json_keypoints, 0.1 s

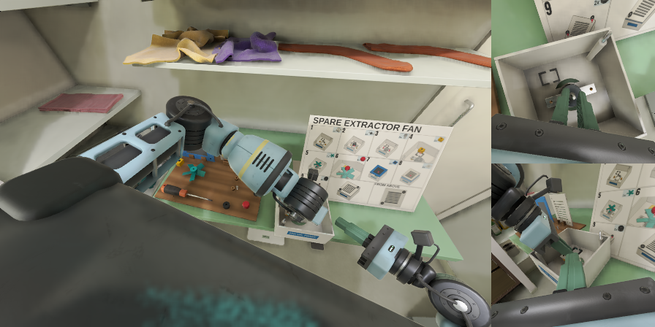R 385 -132 977, 47 84 -26, 87 -49 -1, 0. L 416 -34 919, 41 -11 -90, -26 -96 0, 14. Base. Camera 115 32 1418, 61 27 -74, 41 -91 0
{"right": {"points": [329.1, -233.6, 1007.4, 376.7, -127.3, 976.7, 394.2, -137.1, 976.5]}, "left": {"points": [367.0, -20.5, 1027.1, 411.9, -50.6, 918.6, 420.9, -17.8, 918.6]}, "base": [0.0, 0.0, 0.000]}

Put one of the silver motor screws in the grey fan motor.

{"right": {"points": [329.0, -233.6, 1007.7, 376.7, -127.3, 977.0, 394.1, -137.1, 976.9]}, "left": {"points": [368.6, -16.7, 1049.0, 412.6, -49.4, 940.4, 422.9, -11.3, 940.3]}, "base": [0.2, 0.0, 0.000]}
